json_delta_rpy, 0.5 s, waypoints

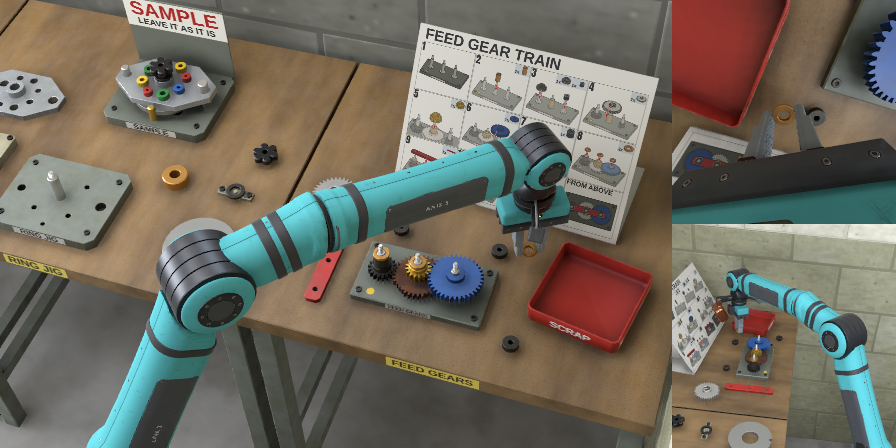R 660 -575 51, 0 0 -100, -50 86 0, 27. Camera -524 -809 1565, 57 29 -77, 36 -93 -8

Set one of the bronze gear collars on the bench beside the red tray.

{"arm": {"position": {"x": 0.6, "y": -0.1, "z": -37.7}, "rotation": {"roll": -0.2, "pitch": -0.1, "yaw": 0.2}, "grip": 0.17}}
